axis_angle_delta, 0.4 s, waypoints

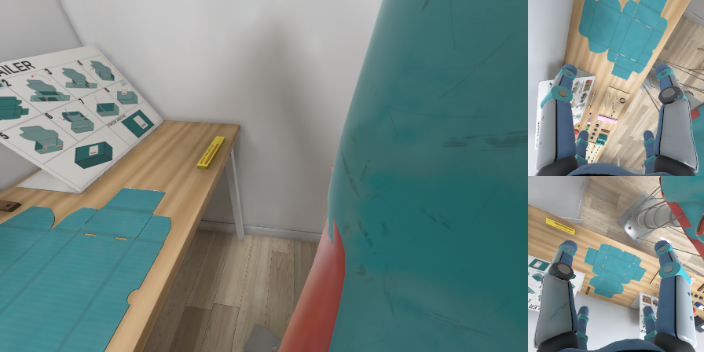R 326 -145 1307, 0 0 -100, 0 100 0, 126, tips 0 -73 123, 72 0 123, 0 72 123, -72 0 123. L 461 152 1285, 0 0 -100, 1 -100 0, 126, tips 0 73 123, 73 0 123, 0 -73 123, -73 0 123. Base. Head -60 42. Camera 119 -72 1171, 37 -64 -67, -87 -50 0

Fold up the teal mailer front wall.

right position: -0.2 -0.1 0.0; rotation: 0.28 -0.96 0.04 0.1
left position: -0.1 -0.2 0.1; rotation: 0.00 0.13 -0.99 0.5
base: 0.3 -0.1 1.2
head: 0.1 0.0
